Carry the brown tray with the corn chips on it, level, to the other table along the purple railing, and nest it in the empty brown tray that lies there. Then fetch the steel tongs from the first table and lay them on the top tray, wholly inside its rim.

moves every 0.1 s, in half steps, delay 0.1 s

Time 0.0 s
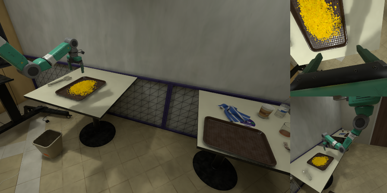C532 R363629538500600500594500467110e321598467

hold
B500495500
B500482500
B501466500
B501454500
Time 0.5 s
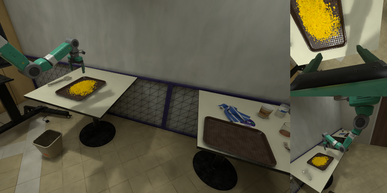C532 R369629536500600500594500467110e328598465

B500451500
B500456500
B501468499
B501485499
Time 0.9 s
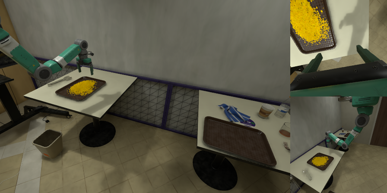C532 R388629530500600500594500467110e345598459

hold
hold
hold
hold
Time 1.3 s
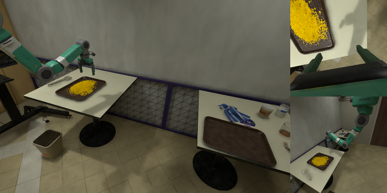C532 R388629530500600500594500467110e346598459

hold
hold
R494500502500496500500
R481502505502488499500
R456506510503474500500e476508493
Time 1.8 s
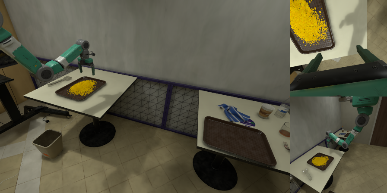C532 R387629530500600500595500470110e346598459

R432510512504458499500e463512489
R412512513506442498500e453514481
R400512510506430495500e451516473
R390514505506422495500e449518467
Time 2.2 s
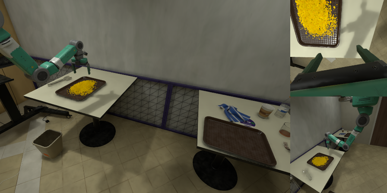C532 R371631533501600504600499506110e337600455

R384512497505416493500e451520460
R386512491505414491500e458518452
R396508484507414489500e465516448
R409504481507418489500e474514449
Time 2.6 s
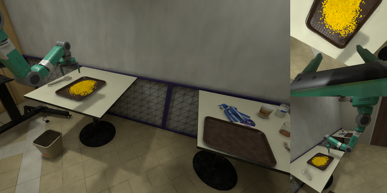C532 R349633531504599509580492559110e329604447

R421502480505424488500e485512453
R435500481504434489500e493510460
R452498483502448490500e496506467
R466498487502462493500e498504476
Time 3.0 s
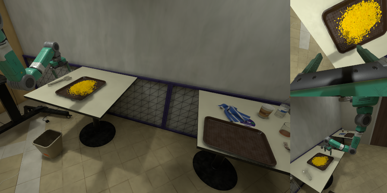C532 R336633528506599515544484588110e326606438

R481498492502476496500
hold
hold
hold
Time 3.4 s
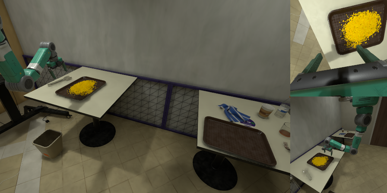C532 R333633527506599516534483592110e326606437

R500502500
R500510500e500512500
R500522500e500524500
R500534500e500538500
R500542500e500542500
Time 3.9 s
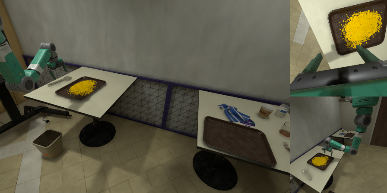C532 R333636527506599516535483592110e327610437

R500554500e502546496
R500558500e501546494
R500552500e500546497
R500546500e502546499
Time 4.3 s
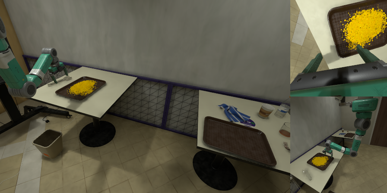C532 R333646527506599516535483592110e327619436

R500542500e500546500
R500544500e500546500
R500546500e499546498
R500544500e500546500
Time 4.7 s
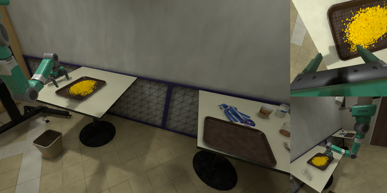C532 R333654527506599516535483592110e327626436

R500546500e500546500
R500546500e502546499
R500548500e500546497
R500544500e500546500
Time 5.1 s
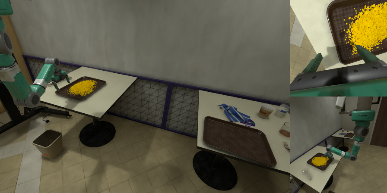C532 R333664527506599516535483592110e327637436

R500544500e500546500
R500546500e500546500
R500546500e499546498
R500544500e499546498
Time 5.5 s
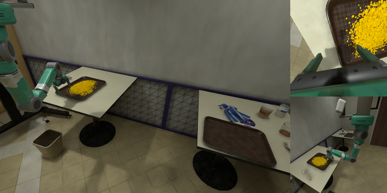C532 R333672527506599516535483592110e327644436

R500542500e500546500
R500540500e498546501
R500534500e498546504
R498522501e498532504
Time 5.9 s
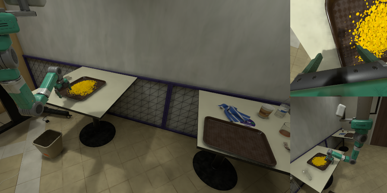C532 R333681527506599516535483592110e327655436

hold
hold
hold
hold
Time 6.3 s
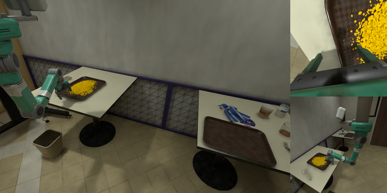C532 R333683527506599516535483592110e326657437

hold
R500502500500500500481
R500502500500500500460
R500504503500500500460
R500506503500500500460
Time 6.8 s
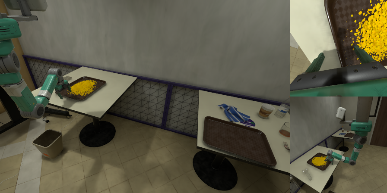C532 R333683527506599516535483592085e326657437

R500514503500500500466
R499524498
R496530493
R492528484
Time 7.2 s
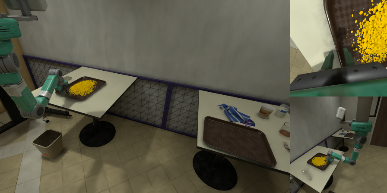C532 R333686527506599516535483592033e327657435

R487518462
R480508444
R472504422500498500500
R467504410
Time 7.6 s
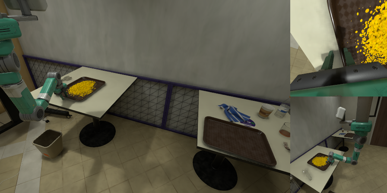C532 R330689520506598517535482592033e331658425

R466504406
R466506406498500501500
R468506407502500499500e553486420
R469508412507500496500
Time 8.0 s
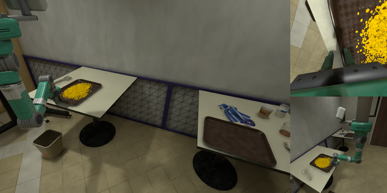C532 R324689503506598518534481592033e340656409

R473510421516500494500
R475510432525500492500
R479512440532500489500
R482512447535500486500
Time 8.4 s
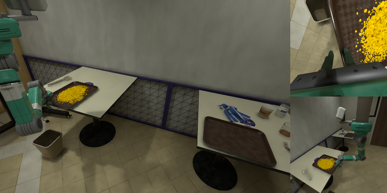C532 R319690489512594532533466588033e352650393

R486514457541498484500
R489516470544498484500
R497514490548498483500
R502510506551500484503
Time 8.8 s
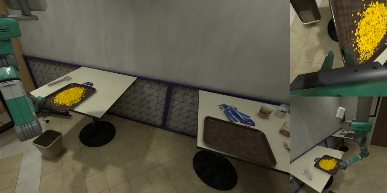C532 R317692483522579557528439574033e361643383

R505502519556500480500e513490494
R507498528557498479504e508500506
R510492534557498479500e501508517
R511490535559498480500
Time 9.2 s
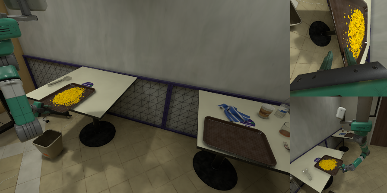C532 R318692487531549582517413546038e362642383

R512488537559500480500
R512490539554500481500
R510492534544498484500
R506494523531498487500
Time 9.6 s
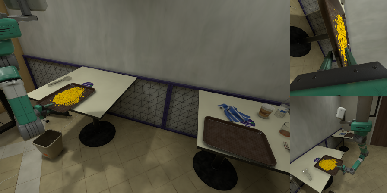C532 R321690494535511593504401510038e359646389

R505496512516500494500
hold
hold
hold
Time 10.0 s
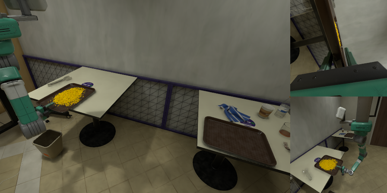C532 R321689496535500594500400500038e359648392

R501500502500500500462
hold
hold
hold
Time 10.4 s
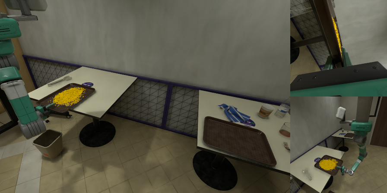C532 R321689496535501594501400500022e359647391

R500500500502500499500
R500494500
R500484500
R500462500
R503444500
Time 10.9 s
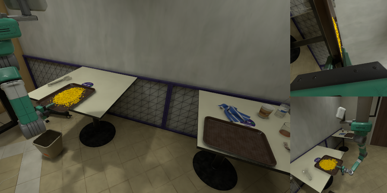C532 R321688496535503594501400502022e360647390

R506432501
R510430502507504496500
R521436503506510498500
R536446506509514498500e503496495
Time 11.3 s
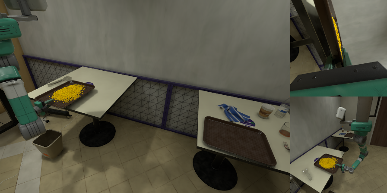C532 R323675496536503593501400503022e361644386

R555458509509520498500e500500497
R570468512507526496500
R585478512505532496500
R594486510506536498500
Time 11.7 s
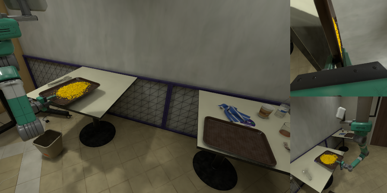C532 R332669498547503588501400503022e361644385

R601490513507538496500
R601490513506538495500
R598490512506538495500
R600490511505536496500
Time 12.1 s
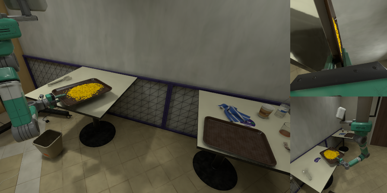C532 R351667500569503572502400502022e354646385

R601490510506538495500e475518529
R600490511505538493500
R599490509505538493500
R597492511503536495500
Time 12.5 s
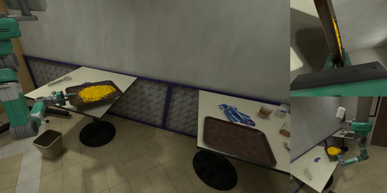C532 R373666502588502548502400501022e346652393

R596492509503536495500
R597490508503538495500
R596488509502538493500
R594490510503536495500
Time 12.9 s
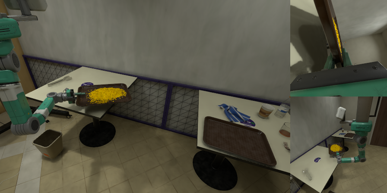C532 R392665503597503523503400501022e339656405

R594492510502536493500
R594492510502536493500
R593492509499536496500
R591492510500536497500
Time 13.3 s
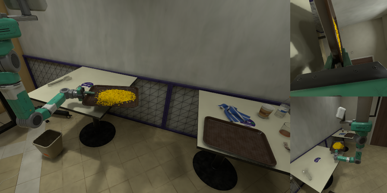C532 R411663505600501497501400500022e333658425

R589492510500536497500
R583490512500534497500
R570492512500528497500
R555494509500520497500
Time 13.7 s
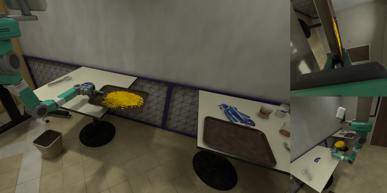C532 R428662506596501471501400500022e332653449

R536496506500512497500
R522496505500508497500
R509496505
R504496505
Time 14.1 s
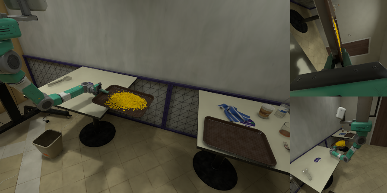C532 R435662506592503462503400498022e334650457

hold
hold
hold
hold
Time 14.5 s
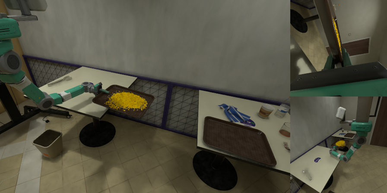C532 R435662507592503462503400498022e334650457

hold
R500496500496500493500
hold
R502496499496500493500 B500498500
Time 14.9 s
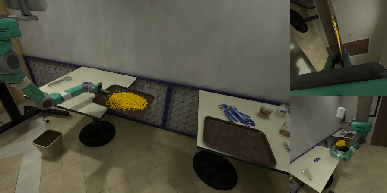C532 R435662507593503462502400499022e334650457

R502496499 B500492500
B500485500
B500478500
R503496500496500493500 B501472500
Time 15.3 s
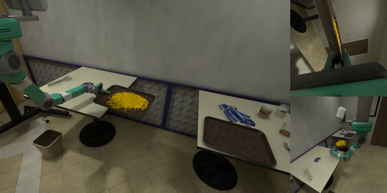C532 R439662505593502462502400499022e339650455

B501466500
R503494500 B500461500
B500456500
B501450500
